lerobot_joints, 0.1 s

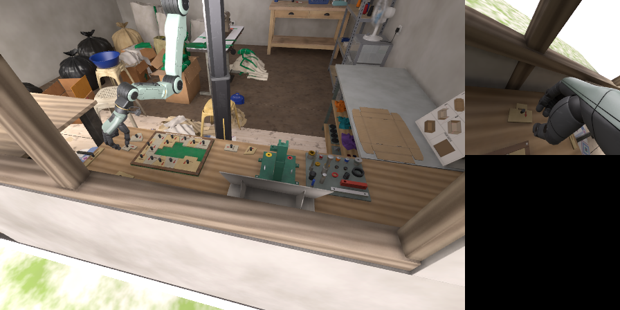R joints -60 20 96 -18 -83 27, 427 511 200, 0 0 -100, 87 50 0, 25, tips 20 35 148, 31 78 150, 8 78 150, -13 49 80. Torso joints 788. Base. Camera -7 1377 886, -10 -71 -70, -99 16 -2
{"j1.pos": -60.0, "j2.pos": 20.3, "j3.pos": 95.6, "j4.pos": -17.7, "j5.pos": -83.2, "j6.pos": 26.8, "grip.pos": 21, "thumb_x.pos": 19.6, "thumb_y.pos": 34.6, "thumb_z.pos": 148.2, "index_x.pos": 31.2, "index_y.pos": 78.1, "index_z.pos": 150.0, "middle_x.pos": 8.3, "middle_y.pos": 78.4, "middle_z.pos": 150.2, "ring_x.pos": -13.2, "ring_y.pos": 48.8, "ring_z.pos": 79.6, "t1.pos": 788.3, "forward.pos": 0.0, "left.pos": 0.0, "turn_left.pos": 0.0}

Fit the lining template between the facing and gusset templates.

{"j1.pos": -60.0, "j2.pos": 20.5, "j3.pos": 96.1, "j4.pos": -17.7, "j5.pos": -83.8, "j6.pos": 26.6, "grip.pos": 21, "thumb_x.pos": 19.7, "thumb_y.pos": 34.4, "thumb_z.pos": 148.2, "index_x.pos": 31.1, "index_y.pos": 77.3, "index_z.pos": 149.9, "middle_x.pos": 8.3, "middle_y.pos": 78.4, "middle_z.pos": 150.2, "ring_x.pos": -13.2, "ring_y.pos": 48.8, "ring_z.pos": 79.7, "t1.pos": 762.5, "forward.pos": 0.0, "left.pos": 0.0, "turn_left.pos": 0.0}
